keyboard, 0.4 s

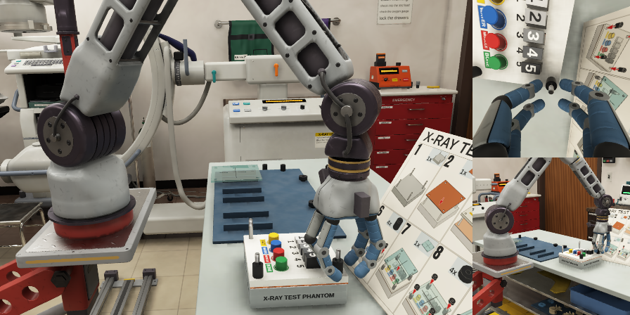R 161 327 542, -1 100 0, 98 0 21, 26, tips 18 -21 147, 18 21 147, -18 19 146, -18 -19 146. Base. Camera 405, -1 26 97, 100 3 0

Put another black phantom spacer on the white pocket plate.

> a1 r43 w42 e1 x1 ring 0 -1 0
